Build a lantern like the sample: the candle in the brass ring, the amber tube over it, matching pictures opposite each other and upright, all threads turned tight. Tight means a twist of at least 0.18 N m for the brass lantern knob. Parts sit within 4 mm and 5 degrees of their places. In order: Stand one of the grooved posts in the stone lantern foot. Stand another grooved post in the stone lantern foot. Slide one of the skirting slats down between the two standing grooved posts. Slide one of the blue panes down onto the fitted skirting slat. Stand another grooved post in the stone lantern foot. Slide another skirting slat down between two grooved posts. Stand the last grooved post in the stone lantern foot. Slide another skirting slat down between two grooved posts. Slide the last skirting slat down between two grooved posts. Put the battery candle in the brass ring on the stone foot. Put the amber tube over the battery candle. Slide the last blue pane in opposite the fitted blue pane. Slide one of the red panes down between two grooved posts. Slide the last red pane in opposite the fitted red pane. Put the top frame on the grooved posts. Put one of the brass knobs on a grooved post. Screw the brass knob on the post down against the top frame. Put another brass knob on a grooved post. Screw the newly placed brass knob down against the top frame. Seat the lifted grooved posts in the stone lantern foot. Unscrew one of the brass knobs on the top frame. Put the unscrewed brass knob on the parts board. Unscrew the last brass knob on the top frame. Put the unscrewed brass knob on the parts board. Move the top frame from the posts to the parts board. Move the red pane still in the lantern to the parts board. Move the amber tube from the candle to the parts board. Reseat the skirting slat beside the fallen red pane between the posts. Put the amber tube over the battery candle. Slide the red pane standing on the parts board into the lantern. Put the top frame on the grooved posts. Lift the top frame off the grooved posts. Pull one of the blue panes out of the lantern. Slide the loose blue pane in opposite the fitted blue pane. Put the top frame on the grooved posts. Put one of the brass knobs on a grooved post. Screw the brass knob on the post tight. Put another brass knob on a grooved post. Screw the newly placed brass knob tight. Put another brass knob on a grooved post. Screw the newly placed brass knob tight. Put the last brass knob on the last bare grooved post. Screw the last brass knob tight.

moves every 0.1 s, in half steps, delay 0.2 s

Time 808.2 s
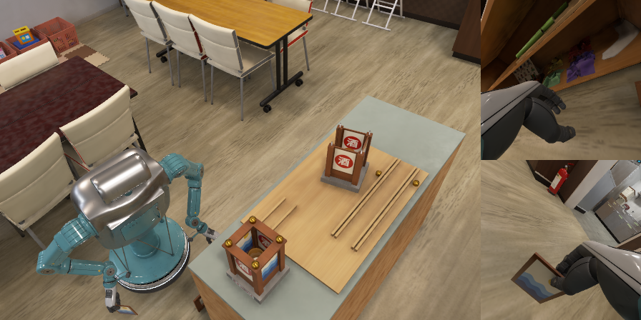C547 R301952432500600499490499400000t516538624i521553625m504553625e251853446 L421962523503600499401503517039t515480625i521426626m504426626e404861574

B500500582
B500500581
B500500580
B500500577
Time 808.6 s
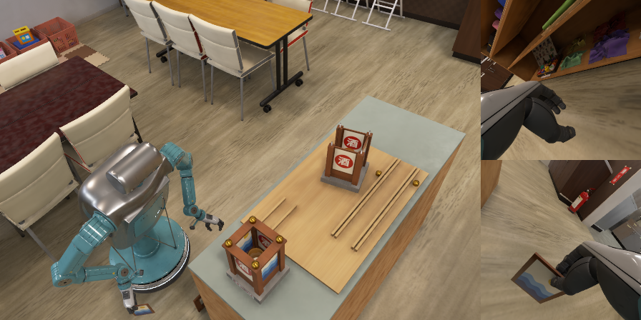C547 R325952431500600499516499401000t516538624i521553625m504553625e273853431 L418962549503600500400503491039t515480625i521426626m504426626e389861594

B500500574
B500500571
B500500567
B500500562
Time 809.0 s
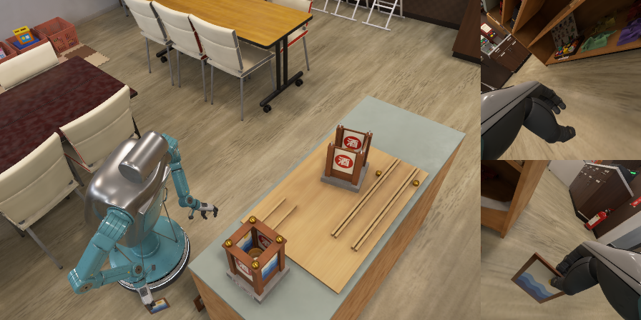C547 R346952435500600500538499408000t516538624i521553625m504553625e296853423 L409962571503600501405503468039t515480625i521426626m504426626e370861608

B500500557
B500500551
B500500545
B500500539
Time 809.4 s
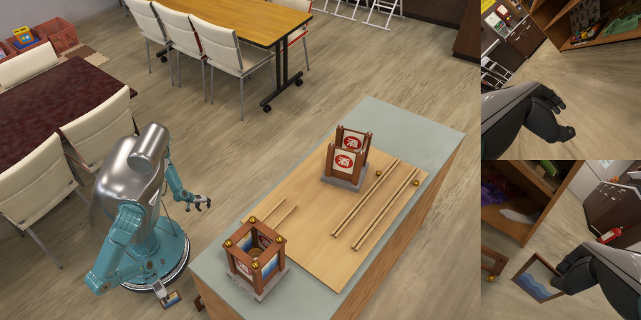C547 R362952441500600500555499416000t516538624i521553625m504553625e316853420 L399962587503600501413503451039t515480625i521426626m504426626e352861616

B500500533
B500500526
B500500519
B500500511
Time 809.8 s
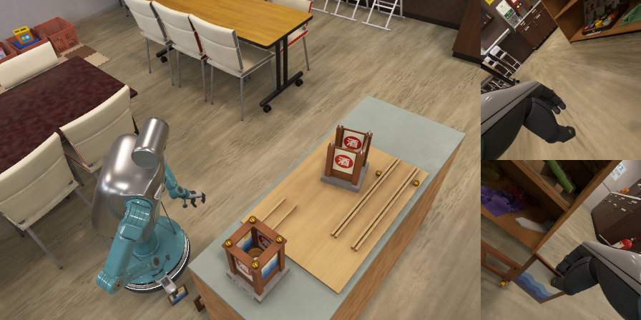C547 R371952447500600500564499423000t516538624i521553625m504553625e328853421 L391962596503600502419503442039t515480625i521426626m504426626e340861620

hold
hold
hold
hold
R509526499502498501500
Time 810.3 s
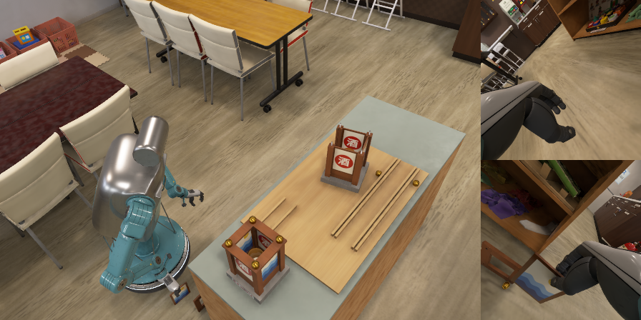C547 R373952448500600500566499425000t516538624i521553625m504553625e332853421 L389962598503600502421503439039t515480625i521426626m504426626e337861620

R516552498503494503500
R520564497505492504500
R520564499507492505500
R520566499505494504500
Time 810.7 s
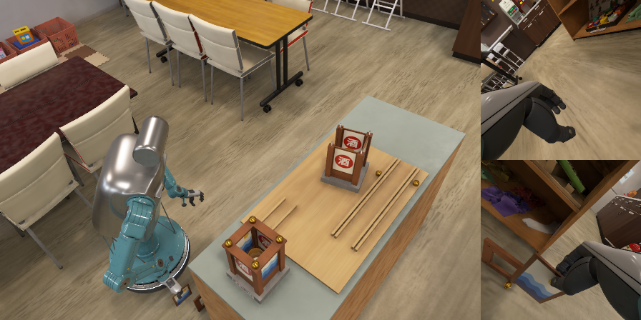C547 R375959448499600501568501427000t516538624i521553625m504553625e334856423 L389962598503600502421503439039t515480625i521426626m504426626e337861620

R517564500505494504500
R513554499e532526523
R509542499502498501500
R504536500502498501500
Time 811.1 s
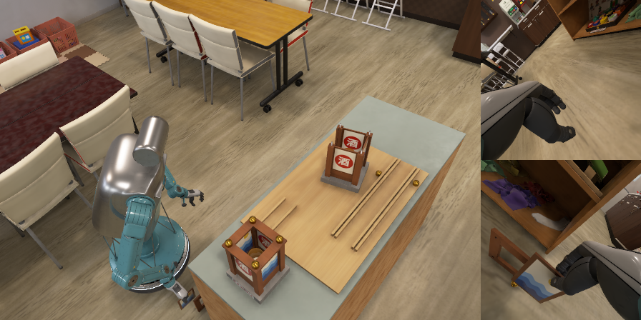C547 R379973448496600505572506430000t516538624i521553625m504553625e340863429 L389962598503600502421503439039t515480625i521426626m504426626e337861620

R503534499
R503534499
R502534501
R498534499
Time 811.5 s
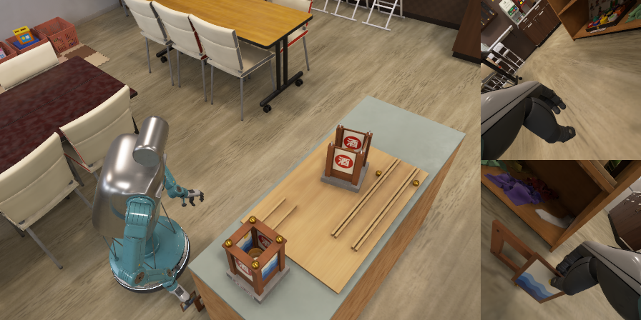C547 R380981448496600506572507431000t516538624i521553625m504553625e345867434 L389962598503600502421503439039t515480625i521426626m504426626e337861620

R500534500
R500534500
R500532500
R500520500
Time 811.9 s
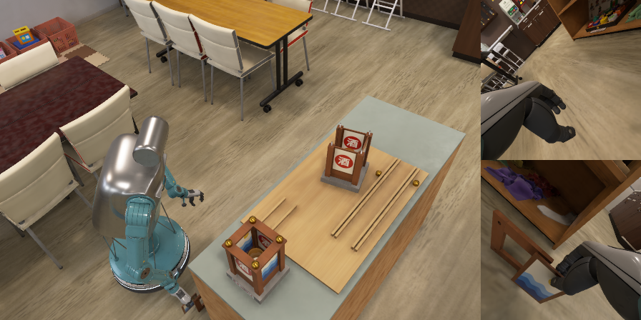C547 R380988448496600506572507431000t516538624i521553625m504553625e349871441 L389962598503600502421503439039t515480625i521426626m504426626e337861620

hold
hold
hold
hold
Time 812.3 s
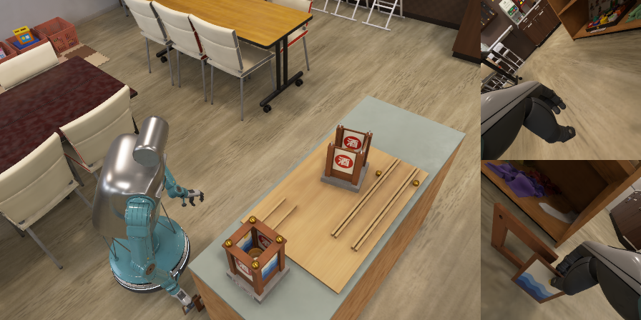C547 R380992448496600506572507431000t516538624i521553625m504553625e353873447 L389962598503600502421503439039t515480625i521426626m504426626e337861620

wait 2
R500508500
R500516500500498500500
R501514503
R500508500
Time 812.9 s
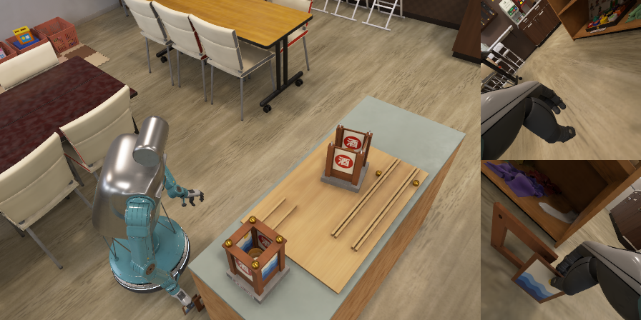C547 R380992448496600506572507431000t516538624i521553625m504553625e354874448 L389962598503600502421503439039t515480625i521426626m504426626e337861620

R500504500
R498502499499500502500
hold
hold
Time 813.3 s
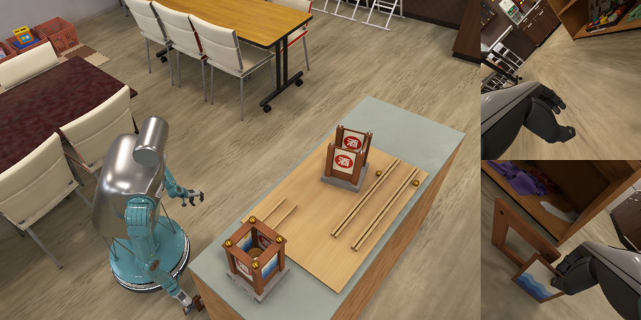C547 R380995448496600506573507432000t516538624i521553625m504553625e357875452 L389962598503600502421503439039t515480625i521426626m504426626e337861620

R497502503502500501500t502511496i499493497m500497498
R493502506t501504499i500497499m500499499
R493500508501500503500t500499500i500501500m500501500
R492502510502502505500t500498500i500501500m500501500
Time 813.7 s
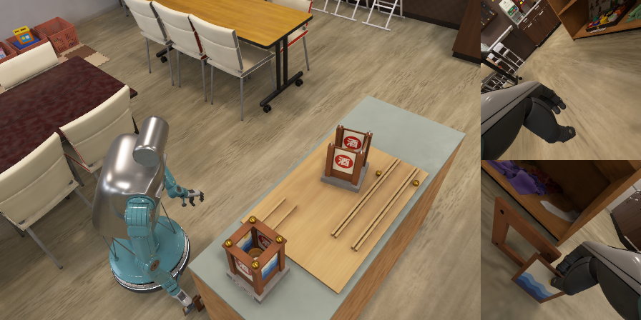C547 R380995448495600506573508432000t516538624i521553625m504553625e357875452 L389962598503600502421503439039t515480625i521426626m504426626e337861620

R493502508t500498500i500502500m500502500
R493502508503500503500t500498500i500502500m500503500
R493500508t500496500i500504500m500504500
R493500506501500503500t500497500i500505500m500505500
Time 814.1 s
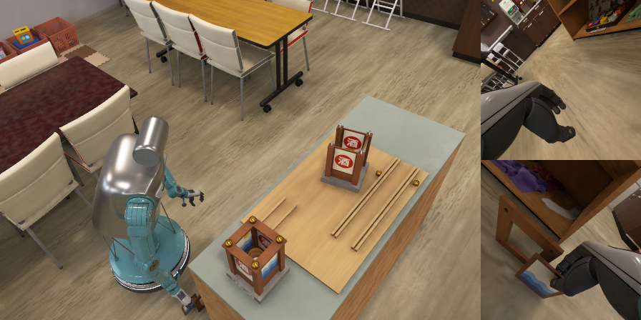C547 R378995450493599507572510431005t516535624i521554626m504555625e356875452 L389962598503600502421503439039t515480625i521426626m504426626e337861620

R493500506501500503500t500499500i500505500
R493502506503500503500
hold
hold
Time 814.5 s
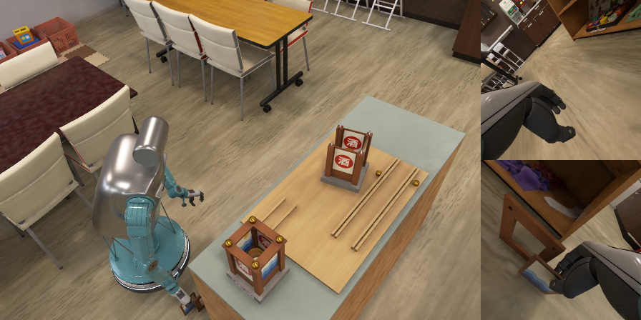C547 R376995451491599509572513432013t516532624i521559626m504560625e355875451 L389962598503600502421503439039t515480625i521426626m504426626e337861620

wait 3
Rt499500500
hold
hold
Rt500494500i500506499m500506500
Rt500489500i500511499m500512500
Rt500486500i500513500m500514500
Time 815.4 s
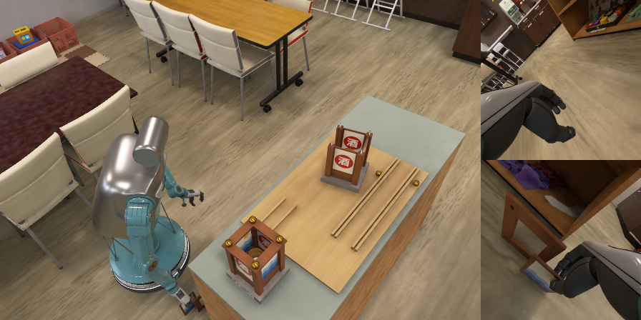C547 R376995452490599510572514432014t515533624i521561626m504561625e355875451 L389962598503600502421503439039t515480625i521426626m504426626e337861620

Rt500490500
hold
Ri500502500
hold
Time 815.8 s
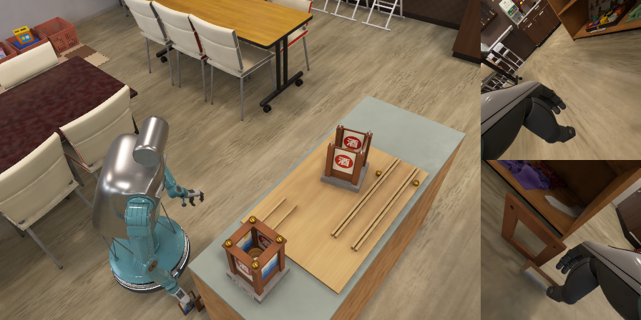C547 R376995452490599510572514432040t515519624i521574625m504575625e355875451 L389962598503600502421503439039t515480625i521426626m504426626e337861620

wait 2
R503500497
R507500494
R509502493
R509502493
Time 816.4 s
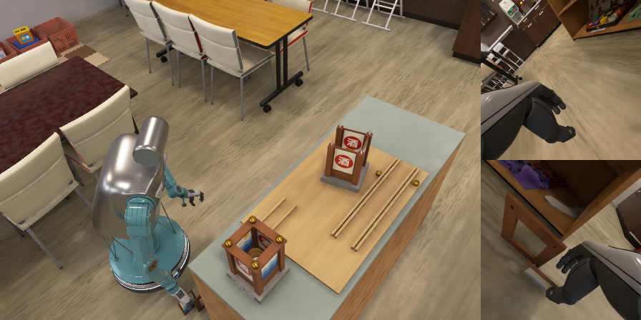C547 R376995452490599510572514432043t515518624i521575625m504575625e355875451 L389962598503600502421503439039t515480625i521426626m504426626e337861620

R507502492500502500500
R505500493t500494500i500506500m500506500
Rt500489500i500511500m500511500
R500500500t500487500i500513500m500513500
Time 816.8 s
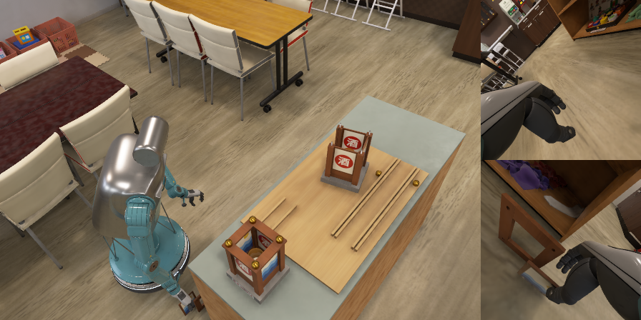C547 R378996450490599510571514431043t515518624i521575625m504575625e356875451 L389962598503600502421503439039t515480625i521426626m504426626e337861620

hold
hold
hold
hold
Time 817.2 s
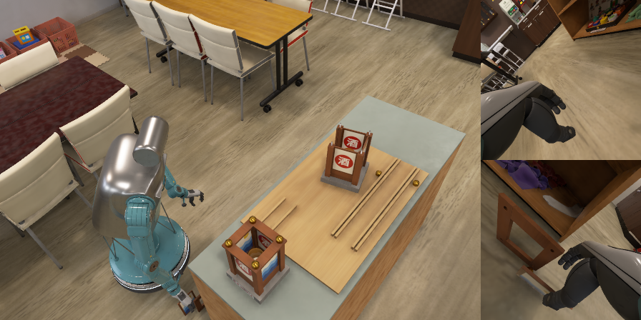C547 R378996450490599510571514431067t515506624i521588625m504588625e356875451 L389962598503600502421503439039t515480625i521426626m504426626e337861620

hold
R503500499
R504502495
R507502492
R507502492
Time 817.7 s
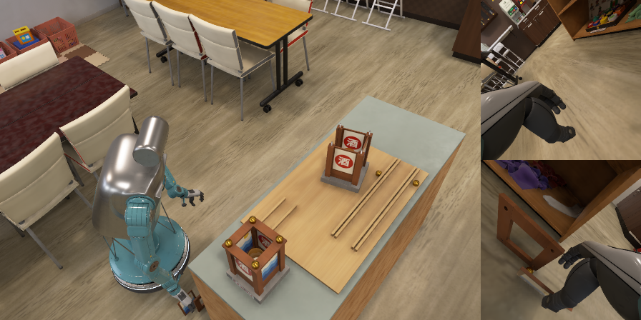C547 R378996450490599510571514431070t515504624i521589625m504589625e356875451 L389962598503600502421503439039t515480625i521426626m504426626e337861620

R508500490
R509500493
R507502494
hold
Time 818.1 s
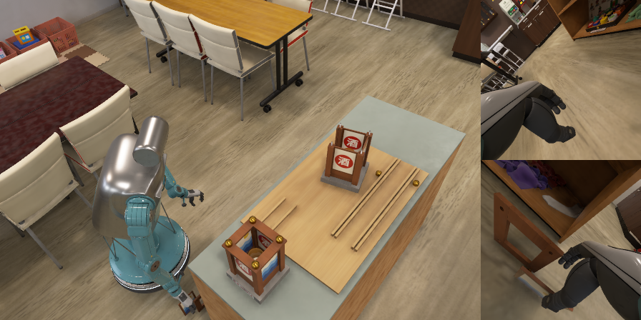C547 R380996448490599510571514431070t515504624i521589625m504589625e358875451 L389962598503600502421503439039t515480625i521426626m504426626e337861620

R500500500
hold
hold
hold
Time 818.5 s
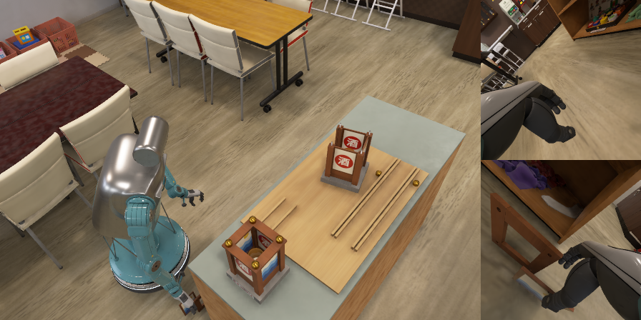C547 R381996447490599510571514431070t515504624i521589625m504589625e358875451 L389962598503600502421503439039t515480625i521426626m504426626e337861620

R504500506
R511500511
R514500514
R512500513
R512502513
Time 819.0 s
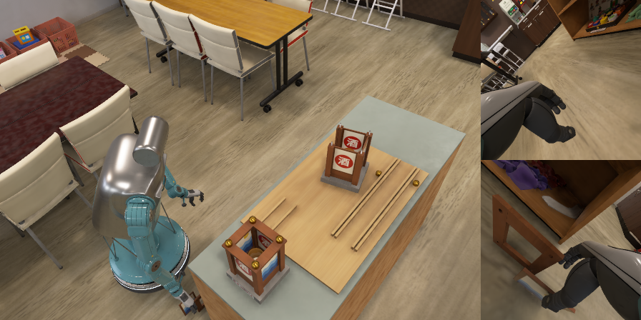C547 R382996448490599510571514431070t515504624i521589625m504589625e359875451 L389962598503600502421503439039t515480625i521426626m504426626e337861620

R512502513
R512500513
R513500511
R513500511
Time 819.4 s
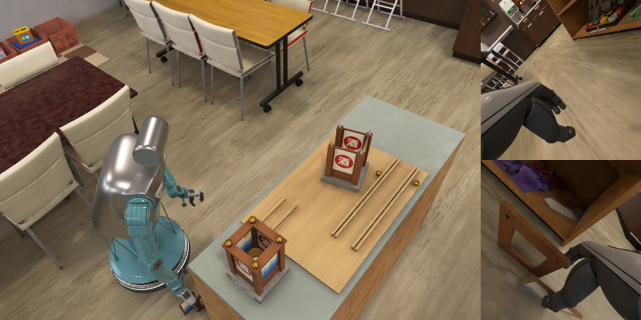C547 R384996451490599510571514431070t515504624i521589625m504589625e360876453 L389962598503600502421503439039t515480625i521426626m504426626e337861620

R511500511
R510500513
R511500511
R508500507
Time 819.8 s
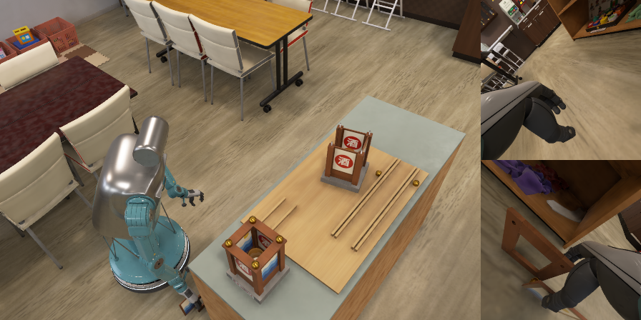C547 R387996454490599510571514431070t515504624i521589625m504589625e362876455 L389962598503600502421503439039t515480625i521426626m504426626e337861620

hold
hold
hold
hold
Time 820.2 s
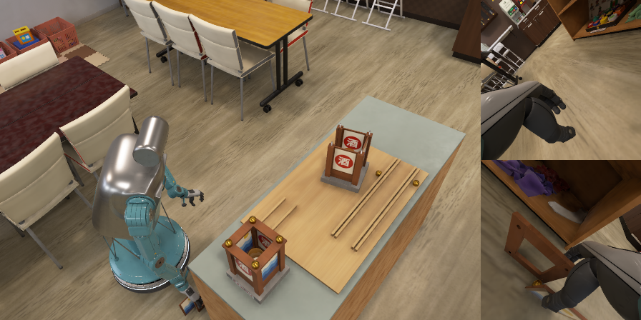C547 R388996455490599510571514431070t515504624i521589625m504589625e362876456 L389962598503600502421503439039t515480625i521426626m504426626e337861620

R501500498t500506500i500495500m500495500
R503500497498498499500
Rt500506500i500495500m500495500
R503502497500500500500t500505500i500495500m500495500
R503502497t500505500i500495500m500495500
R503500497i500495500m500495500
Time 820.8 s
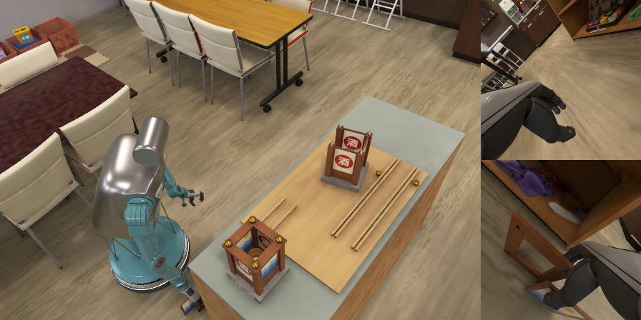C547 R389996455490599509572513431061t515509624i521585625m504585625e363876456 L389962598503600502421503439039t515480625i521426626m504426626e337861620

Rt500504500i500495500m500495500
R501500496t500504500i500495500m500495500
Rt500504500i500495500m500496500
Rt500504500i500495500m500496500
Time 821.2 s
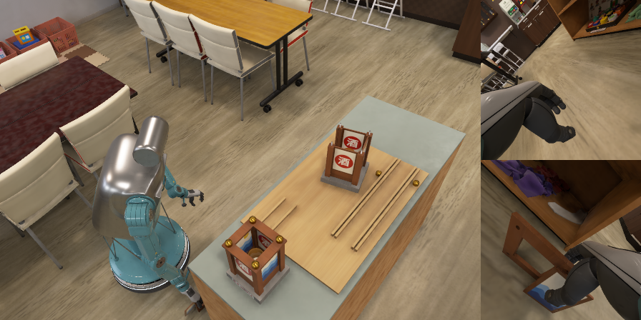C547 R389997454490599509571514431050t515514624i521579625m504579625e363876456 L389962598503600502421503439039t515480625i521426626m504426626e337861620

Rt500504500i500495500m500496500
Rt500504500i500495500m500496500
Rt500504500i500495500m500496500
Rt500504500i500495500m500496500
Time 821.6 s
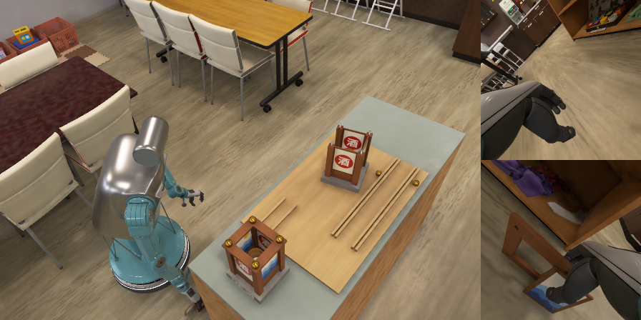C547 R390997454490599509571514431039t515519624i521572625m504574625e364876456 L389962598503600502421503439039t515480625i521426626m504426626e337861620

Rt500504500i500495500m500496500
Rt500504500i500495500m500496500
Rt500504500i500495500m500496500
Rt500504500i500495500m500496500
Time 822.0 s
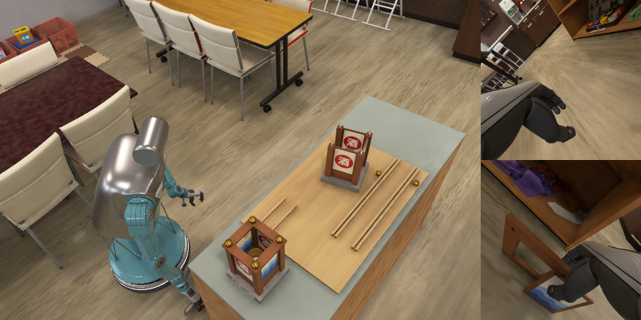C547 R390997454490599509571514431029t515523624i521567625m504569625e364876456 L389962598503600502421503439039t515480625i521426626m504426626e337861620

Rt500504500i500495500m500496500
Rt500505500i500495500m500496500
Rt499500500i500499500m500496500
Rt500499500m500496501
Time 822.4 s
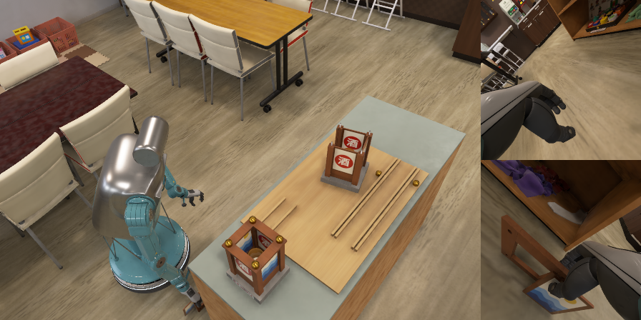C547 R390997454490599509571514431020t515527624i521561626m504564625e364876456 L389962598503600502421503439039t515480625i521426626m504426626e337861620

Ri500500499m500496500
Rt500503499i500497499m499500500
Rt501510498i500494499m500500499
Rt501519495i499489497m500497498
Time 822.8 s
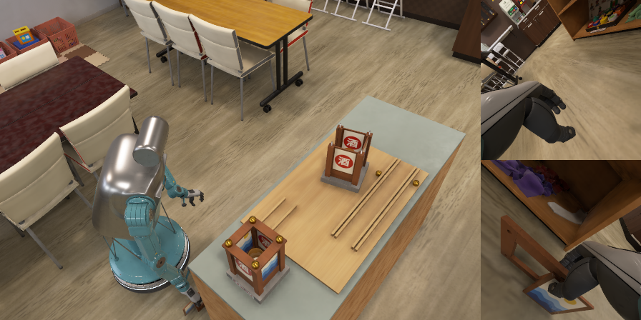C547 R390997454490599509571514431019t515526625i521560626m504560626e364876456 L389962598503600502421503439039t515480625i521426626m504426626e337861620

Rt502526491i499483493m501492496
Rt503528490i499481492m500491496
Rt503528490i499480492m500490496
Rt503528489i498481492
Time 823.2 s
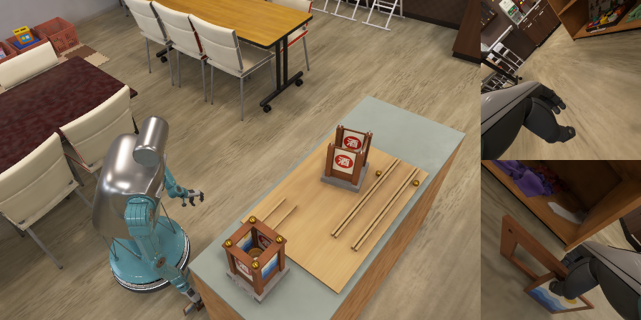C547 R390997454490599509571514431015t515530624i521559626m504560625e364876456 L389962598503600502421503439039t515480625i521426626m504426626e337861620

hold
hold
Rt504528489
hold
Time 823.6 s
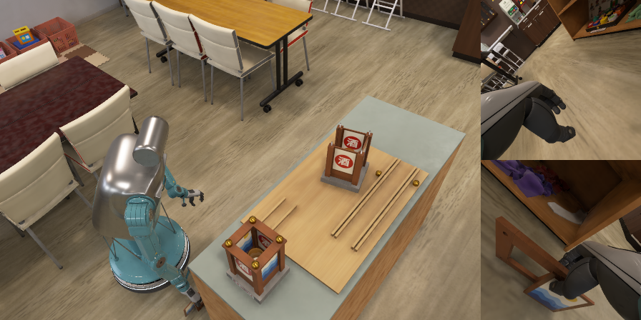C547 R390997454490599509571514431014t515530624i523558625m504560625e364876456 L389962598503600502421503439039t515480625i521426626m504426626e337861620

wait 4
Ri497481491
hold
Rt504528489i496481491
hold
Rt505529489
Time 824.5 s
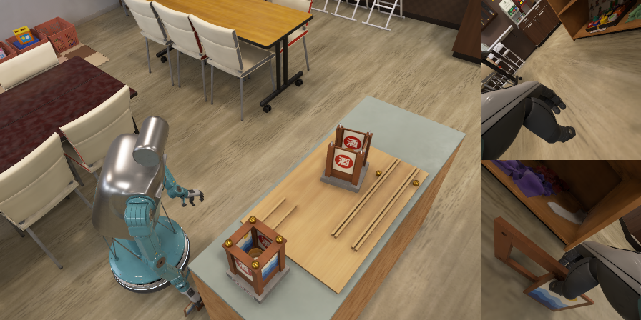C547 R390997454490599509571514431014t515530624i526557625m504560625e364876456 L389962598503600502421503439039t515480625i521426626m504426626e337861620

hold
hold
Rm501491496
hold
